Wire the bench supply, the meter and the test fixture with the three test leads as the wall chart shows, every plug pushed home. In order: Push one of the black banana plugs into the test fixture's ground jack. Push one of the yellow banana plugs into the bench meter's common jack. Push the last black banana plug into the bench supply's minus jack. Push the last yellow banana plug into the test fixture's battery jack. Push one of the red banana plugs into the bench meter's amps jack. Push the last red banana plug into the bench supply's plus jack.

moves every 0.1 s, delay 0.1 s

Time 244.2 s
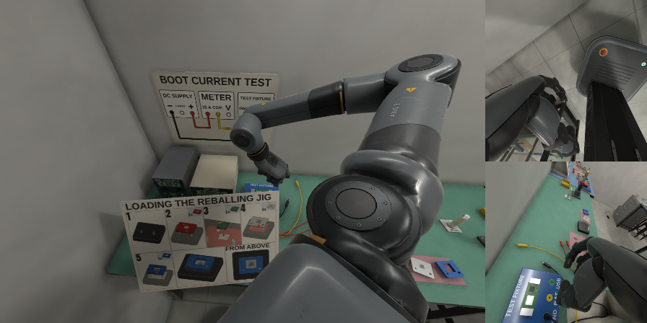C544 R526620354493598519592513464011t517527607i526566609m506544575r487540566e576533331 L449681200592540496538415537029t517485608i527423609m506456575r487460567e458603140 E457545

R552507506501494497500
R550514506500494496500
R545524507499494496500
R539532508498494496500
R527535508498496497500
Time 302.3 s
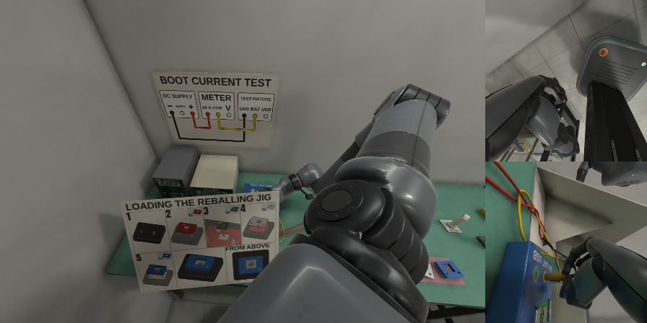C544 R516651351424560526449471419000t516537607i524551608m506545564r486542557e580546331 L449681200592540496538415537029t517485608i527423609m506456575r487460567e458603140 E457545

Rt502509496
hold
Rt502505497i500497497m500499502r500500502
Rt502496501i501507500m500500506r500499505
Rt501491502i501514501m500499510r500500507
Rt500490502i501514501m500500509r500499506
Rt500493501m500500505r500499505
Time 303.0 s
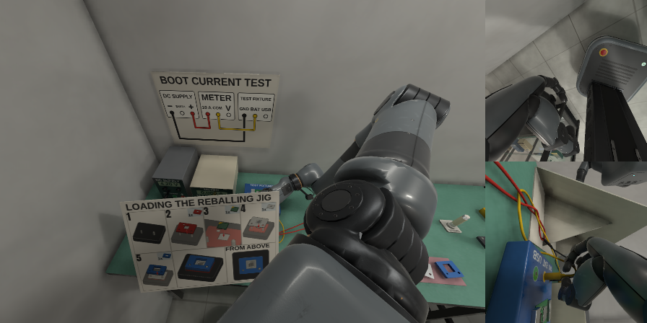C544 R516651351424559526449470419005t517531608i525561609m506544572r487542563e580546331 L449681200592540496538415537029t517485608i527423609m506456575r487460567e458603140 E457545

Rt500497499i500503500
Rt500500499
R502499500
R512494496
R522488492500499499500
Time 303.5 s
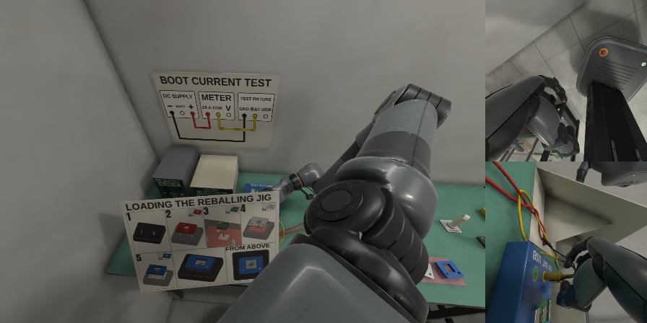C544 R517650351424559526449471419012t517527608i526566609m506544575r487541567e580546330 L449681200592540496538415537029t517485608i527423609m506456575r487460567e458603140 E457545

R529486491501495494500
R530486492501491489500
R528487495500490486500
R524489496500491486500
R515494498500494491500
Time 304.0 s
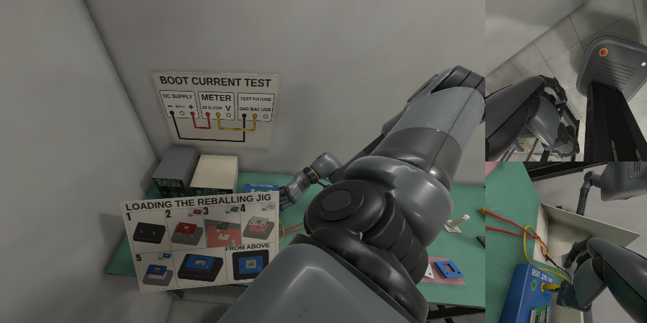C544 R532643347433571518455480413012t517527608i526566609m506544575r487541567e586536323 L449681200592540496538415537029t517485608i527423609m506456575r487460567e458603140 E457545

hold
hold
hold
hold
R510495498500496494500
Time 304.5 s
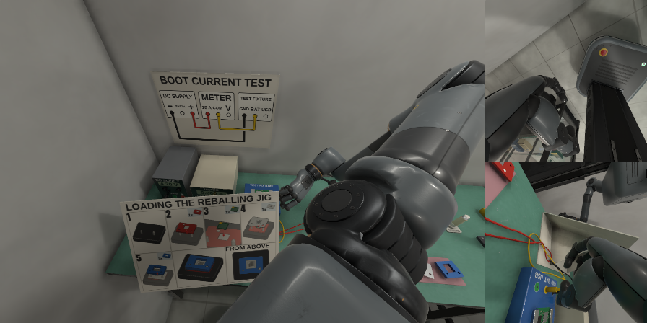C544 R535642347436575516457482411012t517527608i526566609m506544575r487541567e587534320 L449681200592540496538415537029t517485608i527423609m506456575r487460567e458603140 E457545

R520491496500492487500
R523491495501491484500
R522492495501492484500
R521494496500492484500
R521495496500492483500
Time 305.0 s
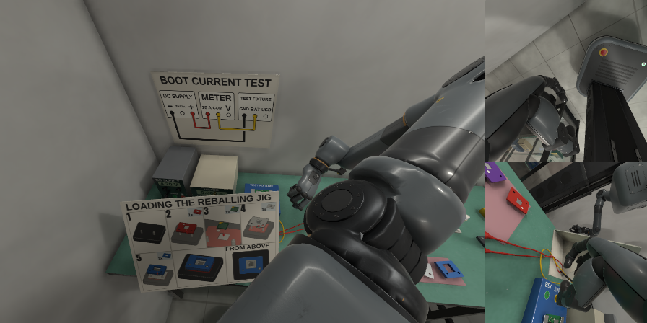C544 R546639345454588510466493406012t517527608i526566609m506544575r487541567e589528315 L449681200592540496538415537029t517485608i527423609m506456575r487460567e458603140 E457545

R520497497500492483500
R519499496500492484500
R519501496500493484500
R519504496499493483500
R518508496499493483500
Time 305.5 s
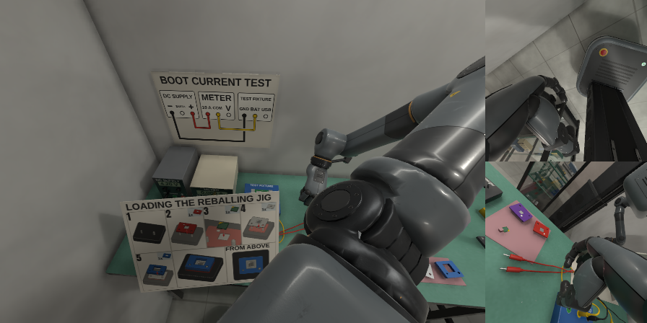C544 R558639342482598506479502402012t517527608i526566609m506544575r487541567e589525313 L449681200592540496538415537029t517485608i527423609m506456575r487460567e458603140 E457545

R518512496500493483500
R519519496500493484500
R518524495499493485500
R515527496499495488500
R511525497499496493500
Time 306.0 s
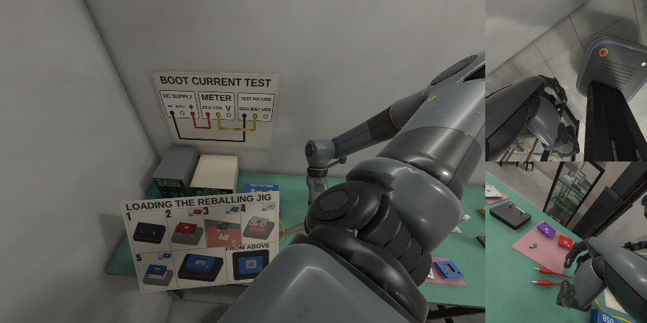C544 R568648340511599504493505400012t517527608i526566609m506544575r487541567e587529319 L449681200592540496538415537029t517485608i527423609m506456575r487460567e458603140 E457545

R505515498499498497500
R501504499
hold
hold
R499500502501496499500t500497500i500503500
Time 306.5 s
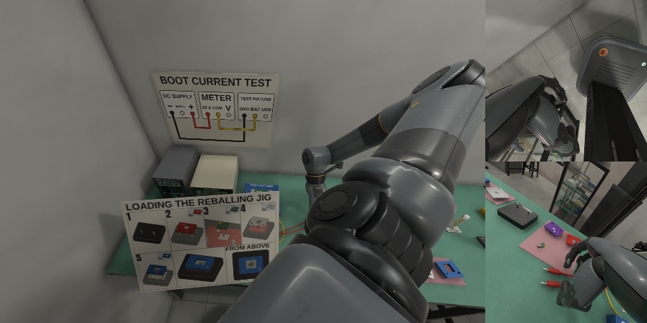C544 R571654339515599504495505400012t517527608i526566609m506544575r487541567e586534323 L449681200592540496538415537029t517485608i527423609m506456575r487460567e458603140 E457545

R497501505502492499500t501492499i501508500
R496501506503489499500t500486502i501513502
R495500507504486498500t500485509i501516510
R495500508504484498500t500485514i501516515
R495501507504485498500t500483512i501512511
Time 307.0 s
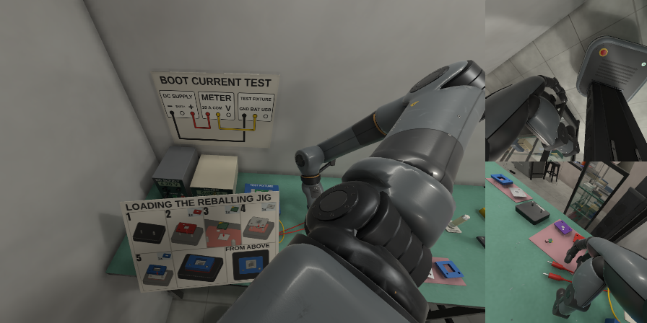C544 R569654342516598512515510402036t517511614i527583617m506544575r487541567e585535323 L449681200592540496538415537029t517485608i527423609m506456575r487460567e458603140 E457545

R495502507504486498500
R496503507504487499500i501505501
R497508505502491499500
R498512502501496499500
R500512500
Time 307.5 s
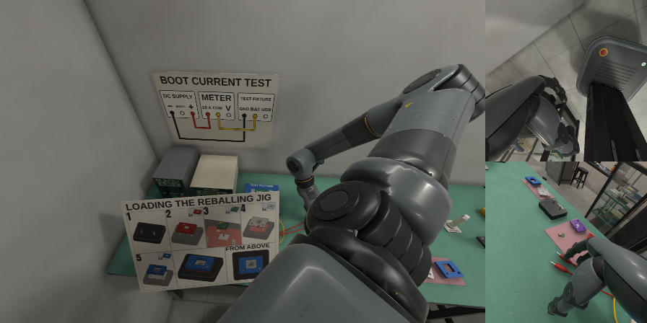C544 R567657346514597521536515408056t517497623i528595625m506544575r487541567e584536325 L449681200592540496538415537029t517485608i527423609m506456575r487460567e458603141 E457545

R501511500
R501509500
R499508500
R498505503
R497501506
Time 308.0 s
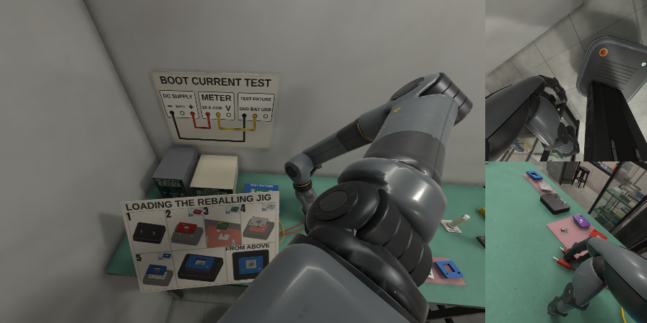C544 R567662346515597521537515408056t517497623i528595625m506544575r487541567e582540328 L449681200592540496538415537029t517485608i527423609m506456575r487460567e458603140 E457545

R496500508
R495500509
R495500510
R495500510
R495500509
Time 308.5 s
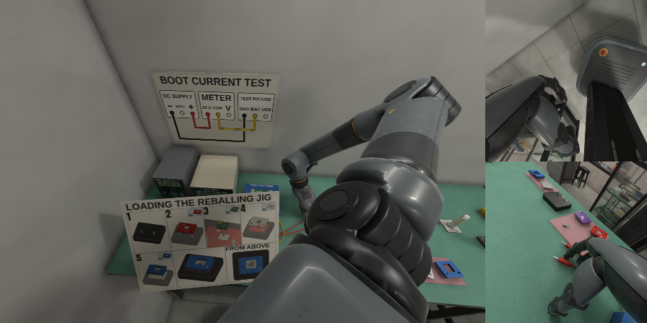C544 R564662351515597521537515408057t517497623i528596625m506544575r487541567e581542329 L449681200592540496538415537029t517485608i527423609m506456575r487460567e458603140 E457545

R495500509
R495500509e494501505
R496499507
R498496503
R500493498
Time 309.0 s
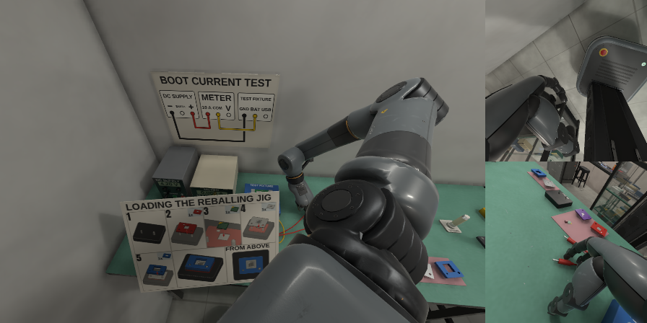C544 R562662355515597521537515408057t517497623i528596625m506544575r487541567e579544331 L449681200592540496538415537029t517485608i527423609m506456575r487460567e458603140 E457545

R501488498
R500486499
R500491500
hold
hold
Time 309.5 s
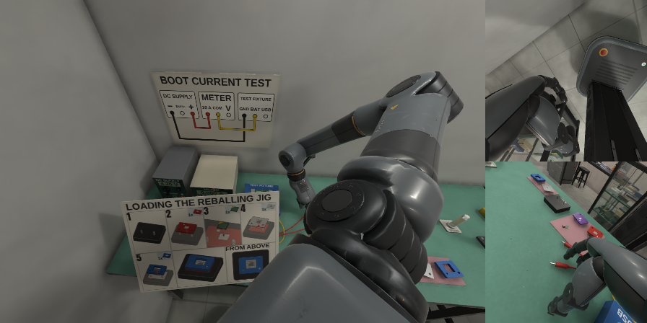C544 R562657355514597521537515408057t517497623i528596625m506544575r487541567e580540330 L449681200592540496538415537029t517485608i527423609m506456575r487460567e458603141 E457545

hold
hold
R503497491500504501500t500506499i499493498
R507495482500508501500t500510495i499487491
R509495476499511501500t500514488i499486486
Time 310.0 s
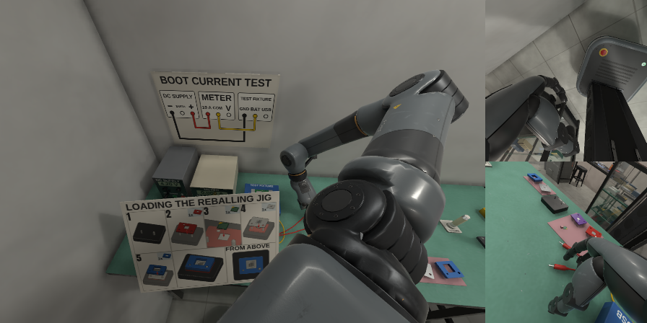C544 R563656352515597521533515407050t517501623i528590623m506544575r487541567e581540328 L449681200592540496538415537029t517485608i527423609m506456575r487460567e458603140 E457545

R510494474498514501500t500513486i499488488
R510495475497515501500t500510489i499490493
R509496478496515502500t500510495i499490498
R509498480495514502500t500508498i499494499
R508501482496513502500t500504500i499495500
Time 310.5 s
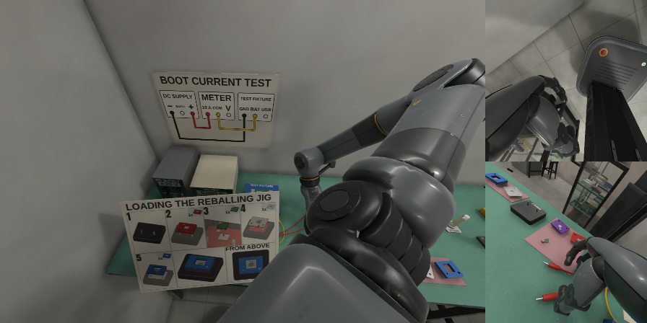C544 R568654339517598512507511401021t517520608i526570609m506544575r487541567e585534323 L449681200592540496538415537029t517485608i527423609m506456575r487460567e458603140 E457545

R506506486497511502500i500496500
R505508490497508502500t500501500
R503506495498504501500t500502500
Rt500504500
Rt500501499i500498499
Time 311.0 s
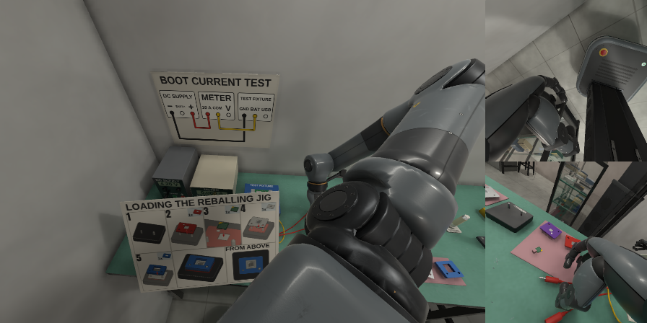C544 R571656333516599504492506400014t517524608i526566609m506544575r487541567e586534322 L449681200592540496538415537029t517485608i527423609m506456575r487460567e458603140 E457545

Rt500501500i500500499
R500501499t500501499i500498499
R503509498498501500500t501504499i500496499m500500498r500500498
R505517498495501500500t501506498i500494498m500500497r500500497
R504519499496500500500t500500501i500503501m500500501r500500501
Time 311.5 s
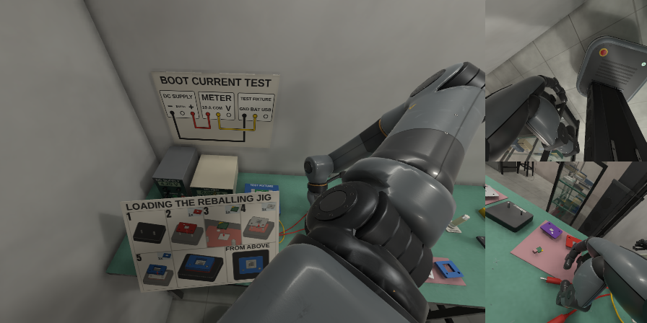C544 R572659332516599502491503400009t518528607i525562608m506544574r487541565e586535323 L449681200592540496538415537029t517485608i527423609m506456575r487460567e458603141 E457545

R503517499498500500500
R501513499
R500510499
R500508499
R500506500
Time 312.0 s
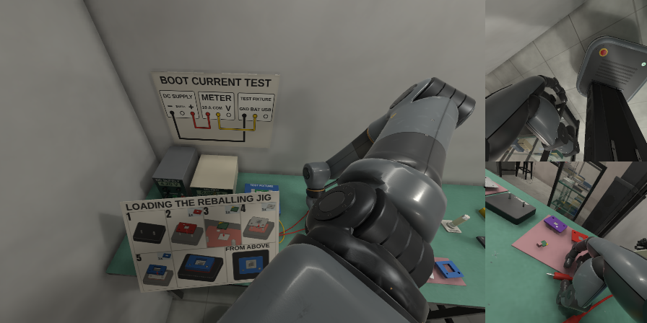C544 R573667332516599499491500400011t518527608i526566609m506544575r487541567e584542327 L449681200592540496538415537029t517485608i527423609m506456575r487460567e458603140 E457545

hold
R500503501
Ri500500502
R500502501
Rt500503500i500499502
R500503502t500505500i500496502
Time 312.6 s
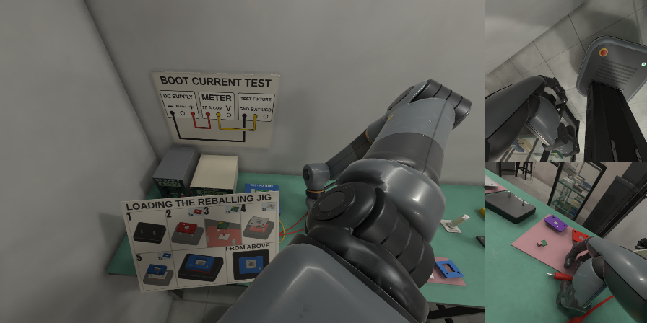C544 R573668332516599499491500400011t517527608i526565608m506544575r487541567e583543328 L449682200592540496538415537029t517485608i527423609m506456575r487460567e458603141 E457545

R500504502t500502500i500496501
Rt500498500i500496501
Ri500497501
R500503502i500497502
R500502502i500497502
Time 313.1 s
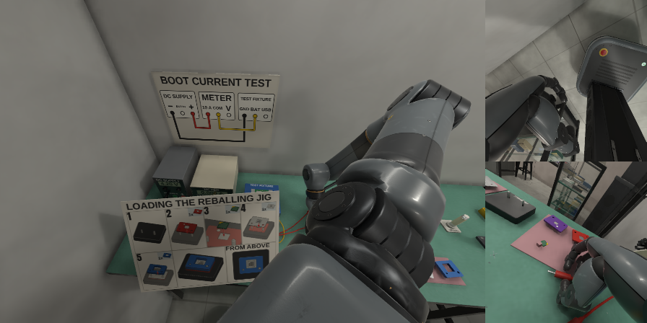C544 R573668332516599498491500400008t517528608i525560607m506544575r487541567e583543328 L449682200592540496538415537029t517485608i527423609m506456575r487460567e458603141 E457545

Ri500497501
Ri500496501
Ri500496501
Ri500496501
Ri500496501
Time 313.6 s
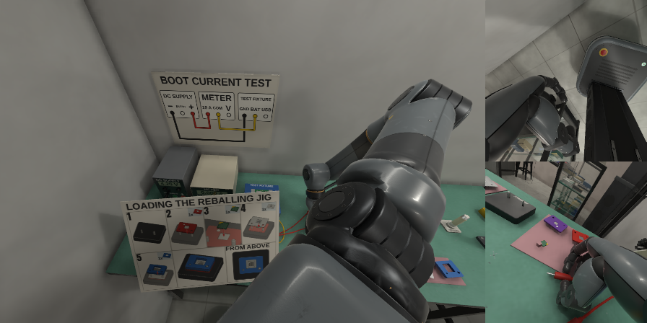C544 R573667331516599499491500400006t517527608i525554608m506544575r487541567e584543328 L449682200592540496538415537029t517485608i527423609m506456575r487460567e458603141 E457545

R500501502i500499501
R500498502t500504499i500499500m500500499r500500499
R500494502t501507498i500498498m500500497r500500497
R500490501t501508497i500496496
R500485500t501505498m500500497r500500497
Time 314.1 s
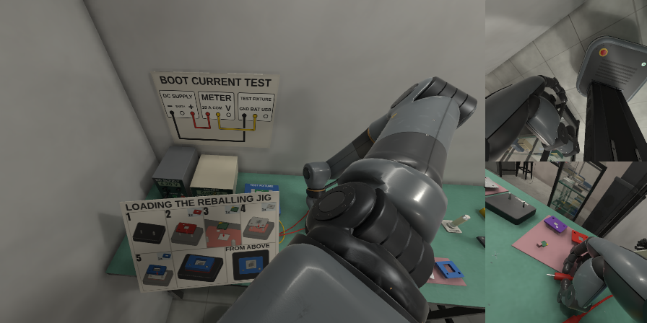C544 R573666332516599499491500400002t517530607i524553608m506544573r487541565e584542326 L449681200592540496538415537029t517485608i527423609m506456575r487460567e458603140 E457545

R500482499t500506498i499493497m500500497r500500497
R500487500t500504499i499495498m500500497r500500497
Rt501502500i500496499m500500497r500500497
Rm500500497r500500497
Rm500500497r500501498
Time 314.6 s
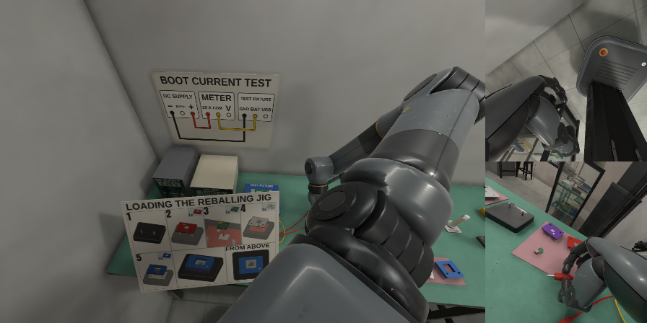C544 R573660332516599499491501400002t517531607i524553609m506544568r487541560e585537324 L449681200592540496538415537029t517485608i527423609m506456575r487460567e458603140 E457545

hold
R495495501500500501500
R484487505499500504500
R473478509499499507500
R466471511499498509500
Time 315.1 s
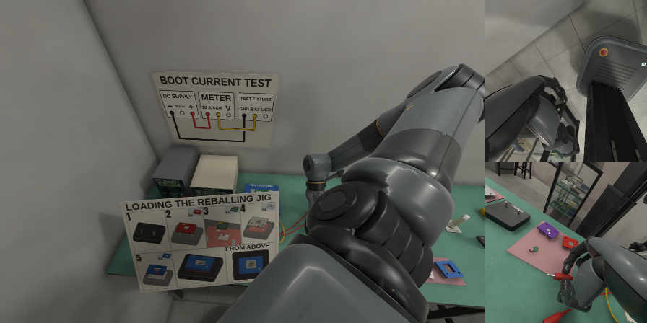C544 R568656333512599498491499400002t517530608i524552609m506544566r487542559e585536323 L449681200592540496539415537029t517485608i527423609m506456575r487460567e458603140 E457545

R463468512499498510500t500503499m500500501
R461468511500498511500i499496497m500501500
R459468510500498512500t501504498i500495496m500500499r500501499
R460468510500497512500t501505498i500494496m500500498r500501498
R459469509501497513500t501506498m500500498
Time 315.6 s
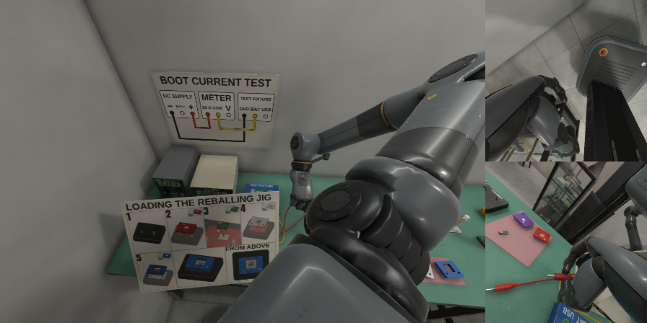C544 R546638339492600498496498400002t517530607i524552609m506545566r487542558e586530320 L449681200592540496538415537029t517485608i527423609m506456575r487460567e458603140 E457545

R457471508501497513500i499493496
R456473506501496513500
R453476504501495513500i500494496m500500499
R452481503501494512500
R450485501502493511500t502504499i500495497r500500499
